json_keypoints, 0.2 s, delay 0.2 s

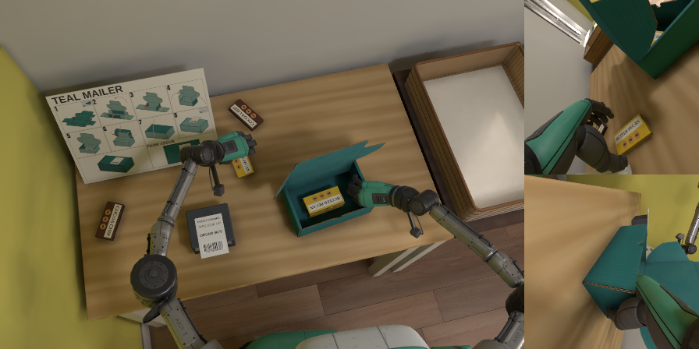R 599 -147 833, 69 8 -71, -18 98 -7, 4, tips 14 44 123, 21 62 123, 4 63 124, -12 64 121, -27 63 110. L 687 221 885, 27 6 -96, -36 93 -4, 69, tips 15 -5 125, 21 -89 126, 4 -88 126, -13 -89 121, -27 -91 108. Base. Camera 134 163 2121, 37 -1 -93, -3 -100 0
{"right": {"points": [515.2, -156.7, 919.1, 600.8, -158.7, 834.1, 596.4, -135.6, 832.4], "thumb": [13.9, 43.9, 122.8], "index": [20.6, 61.9, 123.2], "middle": [4.1, 63.1, 123.9], "ring": [-12.0, 63.5, 121.1], "little": [-27.0, 63.3, 109.5]}, "left": {"points": [654.6, 213.7, 1000.3, 671.1, 262.3, 883.1, 703.4, 179.6, 887.0], "thumb": [14.8, -4.7, 124.6], "index": [21.5, -88.9, 125.7], "middle": [3.7, -88.4, 125.7], "ring": [-12.9, -88.9, 121.4], "little": [-27.3, -90.7, 108.5]}, "base": [0.0, 0.0, 0.000]}

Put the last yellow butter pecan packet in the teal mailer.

{"right": {"points": [515.2, -157.7, 909.9, 599.6, -158.4, 824.0, 595.9, -138.8, 822.5], "thumb": [20.5, 79.8, 100.8], "index": [20.2, 47.1, 117.7], "middle": [4.6, 53.7, 120.3], "ring": [-12.1, 57.4, 119.5], "little": [-27.0, 62.8, 109.4]}, "left": {"points": [676.7, 211.0, 975.5, 695.5, 260.6, 858.9, 725.7, 176.8, 862.3], "thumb": [15.2, -4.8, 124.6], "index": [21.5, -89.1, 125.7], "middle": [3.7, -87.8, 125.8], "ring": [-12.8, -89.0, 121.4], "little": [-27.4, -91.4, 108.4]}, "base": [-0.2, -0.1, 0.000]}
